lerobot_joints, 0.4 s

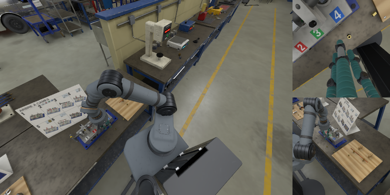R joints 39 -100 49 96 -11 41 26, 381 252 103, 0 0 -100, 41 -91 0, 28. Torso joints 836. Base. Camera 1 130 850, 49 -30 -81, -52 -85 0
{"j1.pos": 39.3, "j2.pos": -99.8, "j3.pos": 48.7, "j4.pos": 95.7, "j5.pos": -10.9, "j6.pos": 41.1, "j7.pos": 25.5, "grip.pos": 22, "t1.pos": 836.1, "forward.pos": 0.0, "left.pos": 0.0, "turn_left.pos": 0.0}

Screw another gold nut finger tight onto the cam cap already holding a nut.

{"j1.pos": 42.9, "j2.pos": -101.9, "j3.pos": 51.5, "j4.pos": 102.1, "j5.pos": -8.0, "j6.pos": 30.5, "j7.pos": -2.8, "grip.pos": 22, "t1.pos": 837.7, "forward.pos": 0.0, "left.pos": 0.0, "turn_left.pos": 0.0}
